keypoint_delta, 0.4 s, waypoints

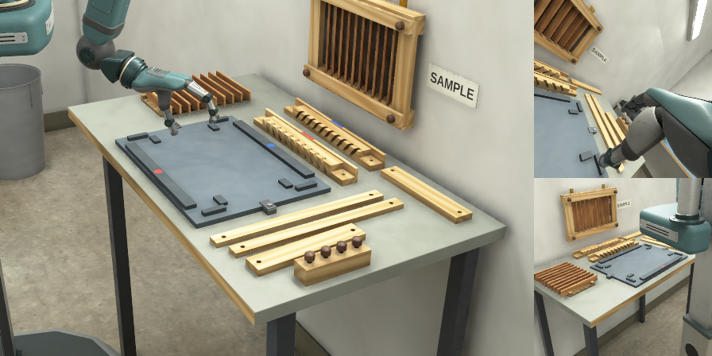R -139 599 1400, 44 89 -12, 85 -46 -28, 84, tips 15 -3 124, 21 95 126, 4 97 125. Base. Camera 763, 1 46 89, 100 -1 0

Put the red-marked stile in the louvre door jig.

R607470593478491473454539542t500512500i500490500m500489500
